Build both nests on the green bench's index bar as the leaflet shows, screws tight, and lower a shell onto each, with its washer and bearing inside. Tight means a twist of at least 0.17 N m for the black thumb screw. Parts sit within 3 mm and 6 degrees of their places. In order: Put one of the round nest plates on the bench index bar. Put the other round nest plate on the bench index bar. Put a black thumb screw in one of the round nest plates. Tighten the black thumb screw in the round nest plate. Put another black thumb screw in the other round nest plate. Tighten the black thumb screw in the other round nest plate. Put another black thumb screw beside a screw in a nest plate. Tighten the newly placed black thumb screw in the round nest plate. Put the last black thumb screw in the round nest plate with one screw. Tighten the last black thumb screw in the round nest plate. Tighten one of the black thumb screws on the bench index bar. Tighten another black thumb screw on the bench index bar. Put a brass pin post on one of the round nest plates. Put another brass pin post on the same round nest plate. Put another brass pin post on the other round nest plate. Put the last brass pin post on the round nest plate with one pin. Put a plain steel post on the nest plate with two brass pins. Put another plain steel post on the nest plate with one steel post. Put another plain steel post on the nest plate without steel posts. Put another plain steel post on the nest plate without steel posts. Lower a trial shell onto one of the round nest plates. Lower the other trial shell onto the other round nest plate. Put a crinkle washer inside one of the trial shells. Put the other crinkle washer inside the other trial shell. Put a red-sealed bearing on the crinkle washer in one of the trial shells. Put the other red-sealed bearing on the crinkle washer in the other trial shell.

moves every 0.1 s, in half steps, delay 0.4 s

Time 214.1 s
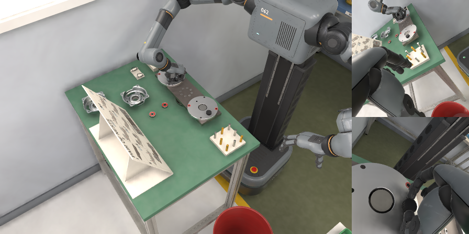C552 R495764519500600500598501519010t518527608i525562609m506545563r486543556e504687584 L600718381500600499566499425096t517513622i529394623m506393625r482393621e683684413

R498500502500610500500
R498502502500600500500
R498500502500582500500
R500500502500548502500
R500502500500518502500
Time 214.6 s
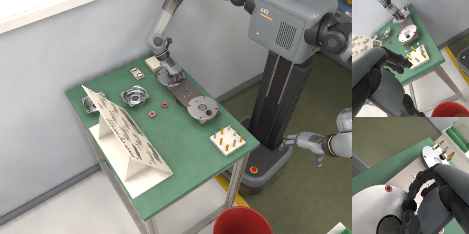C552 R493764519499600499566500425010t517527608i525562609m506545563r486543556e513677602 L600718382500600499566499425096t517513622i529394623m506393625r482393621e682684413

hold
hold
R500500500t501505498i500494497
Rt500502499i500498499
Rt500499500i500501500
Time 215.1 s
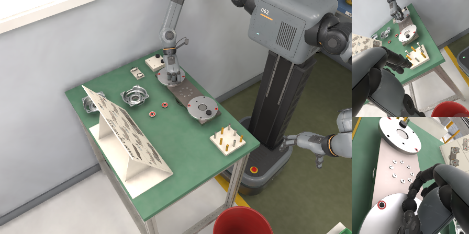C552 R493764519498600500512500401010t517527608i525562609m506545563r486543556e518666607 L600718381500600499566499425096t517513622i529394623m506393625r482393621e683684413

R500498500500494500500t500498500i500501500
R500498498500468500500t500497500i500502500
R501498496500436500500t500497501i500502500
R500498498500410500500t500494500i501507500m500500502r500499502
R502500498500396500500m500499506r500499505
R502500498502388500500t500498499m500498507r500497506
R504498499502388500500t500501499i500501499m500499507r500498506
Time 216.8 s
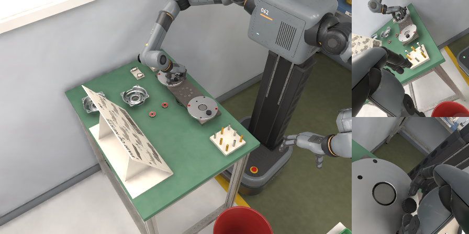C552 R495764519500600498580501560019t517522608i526570609m506543574r487540566e502688578 L600718381500600499566499425096t517513622i529394623m506393625r482393621e683684413

R497498504502390500500
R497500504500388500500
R497500504500390500500
R498500502500390502500
R498500500500388502500
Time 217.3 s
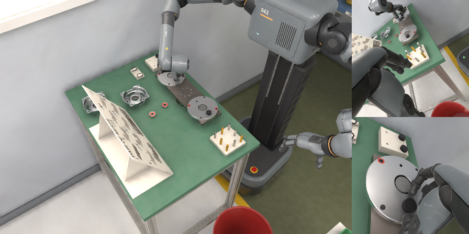C552 R495764520500600499487501599019t517522608i526570609m506543575r487540566e499680573 L600718381500600499566499425096t517513622i529394623m506393625r482393621e683684413

R498498502500388500500
R496498501498388500500
R496500499498392500500
R498500500498404500500
R498498500498420500500
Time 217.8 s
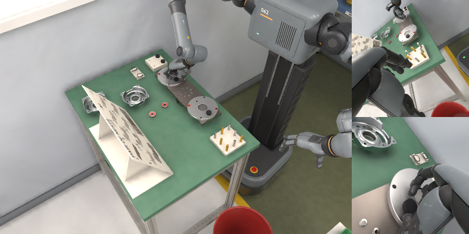C552 R494764520500600500408499539019t517522608i526570609m506543575r487540566e502669584 L600718381500600499566499425096t517513622i529394623m506393625r482393621e683684413

R498498500498454500500
R498500500498486500500
hold
hold
R500504500t500503500i500498500
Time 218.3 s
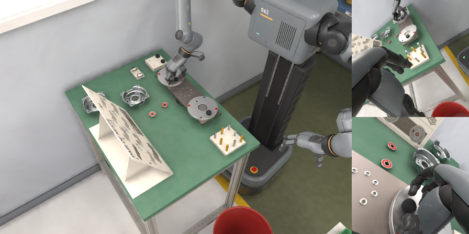C552 R493763520499600501415499448019t517522608i526570609m506543575r487540566e513656599 L600718382500600499566499425096t517513622i529394623m506393625r482393621e683684413

R500506500500500498500t500505500i500495500
hold
Ri500495500
Rt500497499i499495500
R500500500500506500500
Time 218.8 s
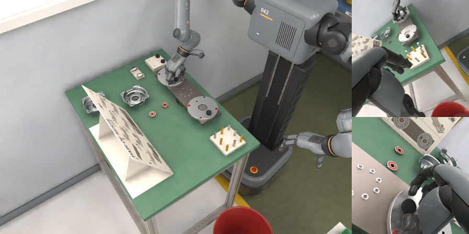C552 R493764520499600500418499443018t517522608i526570609m506543575r487540566e514655600 L600718381500600499566499425096t517513622i529394623m506393625r482393621e683684413

R500500502500534500500i499495500
R502500502500564500500t500502500i500499499m500500499
R502500502500588500500t501506499i500497498m500500497r500501498
R504502503500604500500t501508498i500495496r500500497
R504500503502610500500t501507498m500500497e453558429
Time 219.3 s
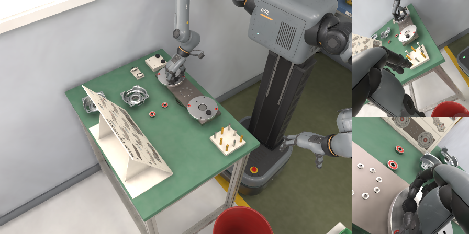C552 R493764520499600500417499444013t517524607i525563609m506543575r487540566e513655600 L600718381500600499566499425096t517513622i529394623m506393625r482393621e683684413

R504500501502610500500t501507498i499493497m500500497r500500497
R504500499502612500500m500500497r500500497
R504500499502612498500m500500497
R504500499500612498500i499492497m500500497r500500497
R502502498500612500500
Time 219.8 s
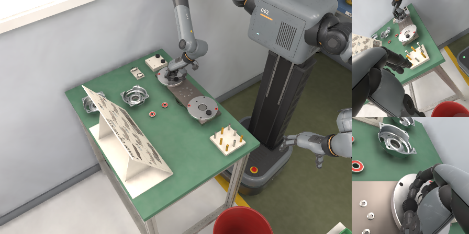C552 R494764521500600499403500523010t517527607i525562608m506544572r487540564e504667588 L600718381500600499566499425096t517513622i529394623m506393625r482393621e683684413

R503502496500610500500m500500497r500501497
R503502496500610498500e500522486
R503502496498610498500e501508496
R501500496498610500500m500501498r500501499
R501500496500610500500
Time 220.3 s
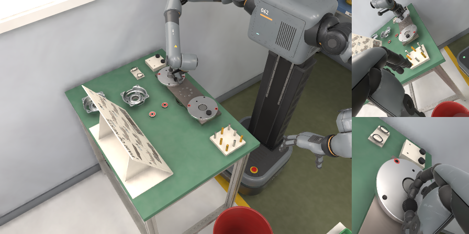C552 R495764520500600500472500596009t517528607i525562609m506544567r487540559e499681575 L600718381500600499566499425096t517513622i529394623m506393625r482393621e683684413

R499502496500610500500
R499500496498612500500
R498500498498610502500
R496500497500610502500
R496500497500610500500
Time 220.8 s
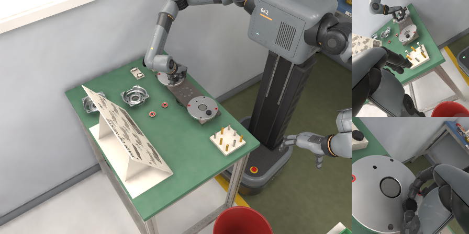C552 R495764520500600500569500573009t517528607i525562609m506544564r487542557e500685575 L600718381500600499566499425096t517513622i529394623m506393625r482393621e683684413

R496500499498612500500
R496500499498610502500
R496500499500610502500
R496500501500608500500
R496500501498596502500
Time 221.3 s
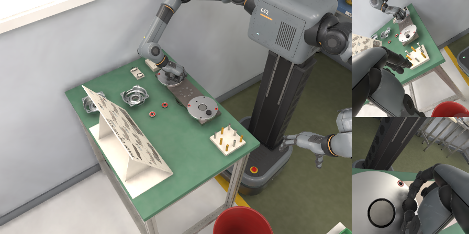C552 R494764519500600500597500476009t517528607i525562609m506545564r487542557e506683590 L600718382500600499566499425096t517513622i529394623m506393625r482393621e682684413

R498500502500578502500
R498500500500546502500
R498500500
R498500500500502500500
hold
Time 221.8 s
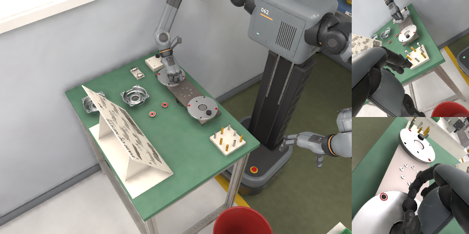C552 R493764519499600500532500405009t517528607i525562609m506545564r487542557e516668605 L600718382500600499566499425096t517513622i529394623m506393625r482393621e683684413

hold
Rt501504498i499494497r500501499
R498498500t501501499i500498499r500501500
Rt500499500i500501500r500499500
R498498498500492500500t500498500i500501500r500499501
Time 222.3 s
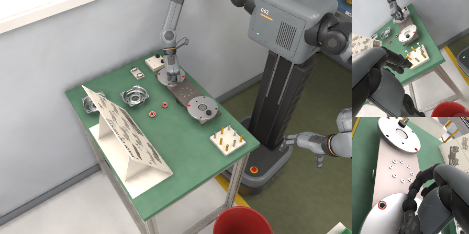C552 R493764520499600500512500401009t517528608i525562609m506545564r487542557e517664606 L600718381500600499566499425096t517513622i529394623m506393625r482393621e683684413

R500498498500466502500t500498500i500502500
R502496498500434502500t500497500i500502499
R503498496500408500500t500495500i501507499m500500502r500500501
R502500498500394500500t500494500m500499505r500499505
R504500499502388500500t500498500i500504500m500500506r500499505
R506500501502386500500t500501500m500500506r500499506
R506500501502386500500m500500506r500499505
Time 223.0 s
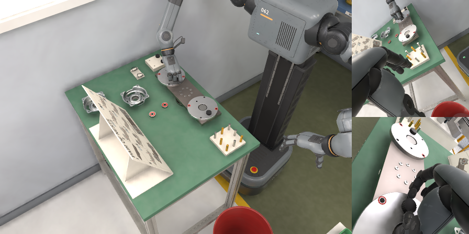C552 R493764519498600499535500406013t517525608i526565609m506545564r487542557e516668605 L600718381500600499566499425096t517513622i529394623m506393625r482393621e683684413

R506500501504386501500
R504500503504386501500m500500503r500500502
R502500502502384500500
R504498503502386500500
R503498505504386503500
